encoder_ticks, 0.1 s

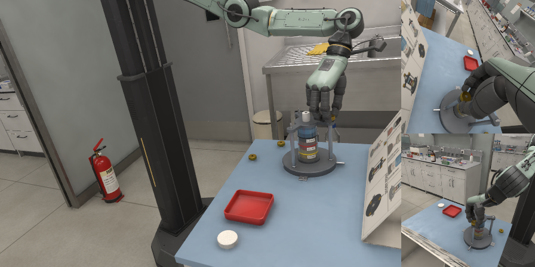R joints -5 53 31 -35 -97 111, 743 -60 170, 0 0 -100, -27 -96 0, 22, tips 20 35 149, 31 77 150, 8 76 150, -14 48 79. Torso joints 825. Base. Camera 1067 -914 562, -65 65 -40, 75 64 -19
1987,2650,2395,1654,942,3308,22,20,35,149,31,77,150,8,76,150,-14,48,79,825,0,0,2048

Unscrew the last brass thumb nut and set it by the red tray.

1987,2650,2394,1655,943,3309,5,22,60,140,29,64,146,8,63,144,-14,48,76,825,0,0,2048
